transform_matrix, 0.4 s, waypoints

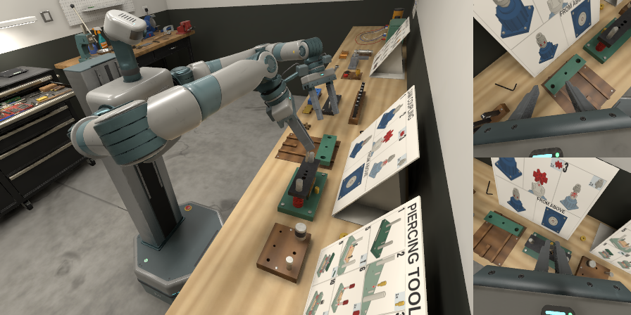R 694 -12 203, 48 16 -86, 33 -94 1, 12. L 693 328 129, 40 -29 -87, -59 -81 0, 70. Base. Camera 815 -636 629, -41 70 -59, 89 44 -10
right matrix: 0.809 0.334 0.483 0.694 0.292 -0.943 0.163 -0.012 0.510 0.009 -0.860 0.203; gripper: 0.012
left matrix: 0.700 -0.592 0.399 0.693 -0.515 -0.806 -0.293 0.328 0.495 0.000 -0.869 0.129; gripper: 0.070
base: 0.000 0.000 0.000

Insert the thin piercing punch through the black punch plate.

right matrix: 0.795 0.370 0.480 0.690 0.321 -0.929 0.185 0.011 0.514 0.007 -0.858 0.152; gripper: 0.000
left matrix: 0.700 -0.592 0.399 0.693 -0.515 -0.806 -0.293 0.327 0.495 0.000 -0.869 0.129
